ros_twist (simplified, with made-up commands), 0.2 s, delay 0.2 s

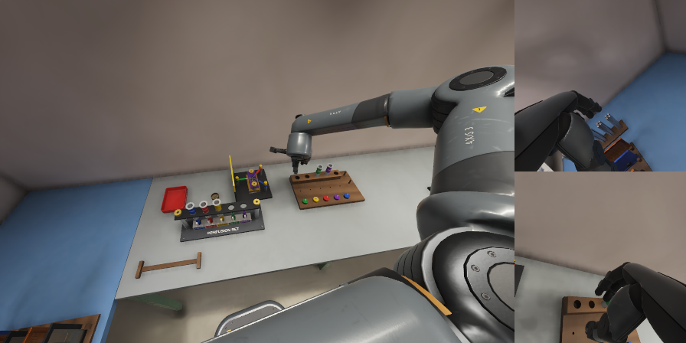R 573 -347 179, -3 -8 -100, 73 -68 3, 43, tips 17 17 123, 26 76 124, 6 77 124, -13 40 67. L 346 602 356, 0 1 -100, -23 -97 -1, 96, tips 17 13 122, 29 -106 123, 6 -107 125, -18 -107 121. Base. Head -17 48. Camera 126 -23 721, 64 -20 -74, -30 -95 0

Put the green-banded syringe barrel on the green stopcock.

right_twist: {linear: {x: 0.042, y: -0.226, z: -0.050}, angular: {x: -0.01, y: -0.03, z: 0.14}}
right_gripper: {position: 0.043}
right_thumb: {thumb_x: 0.000, thumb_y: 0.000, thumb_z: 0.000}
right_index: {index_x: 0.000, index_y: 0.000, index_z: 0.000}
right_middle: {middle_x: 0.000, middle_y: 0.000, middle_z: 0.000}
right_ring: {ring_x: 0.000, ring_y: 0.000, ring_z: 0.000}
left_twist: {linear: {x: 0.000, y: 0.000, z: 0.000}, angular: {x: 0.00, y: 0.00, z: 0.00}}
left_gripper: {position: 0.096}
left_thumb: {thumb_x: 0.000, thumb_y: 0.000, thumb_z: 0.000}
left_index: {index_x: 0.000, index_y: 0.000, index_z: 0.000}
left_middle: {middle_x: 0.000, middle_y: 0.000, middle_z: 0.000}
left_ring: {ring_x: 0.000, ring_y: 0.000, ring_z: 0.000}
cmd_vel: {linear: {x: 0.000, y: 0.000}, angular: {z: 0.00}}
head: {pan: 0.00, tilt: 0.00}
